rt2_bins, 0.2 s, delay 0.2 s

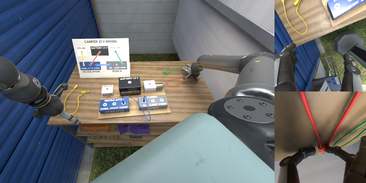R 472 -803 9, 27 -54 -80, 96 10 25, 22, tips 0 -21 129, 23 103 129, 0 20 130, -23 103 129. L 481 131 220, 17 1 -99, -83 -54 -15, 126, tips 0 76 145, 23 -74 147, 0 -74 147, -23 -74 147. Base. Head -31 52. Camera 118 -39 682, 52 -31 -79, -51 -86 0

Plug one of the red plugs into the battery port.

0 127 132 126 135 142 129 204 128 128 128 128 128 128 128 128 128 128 128 128 128 128 128 128 128 128 0 128 128 128 128 128 128 128 128 128 128 128 128 128 128 128 128 128
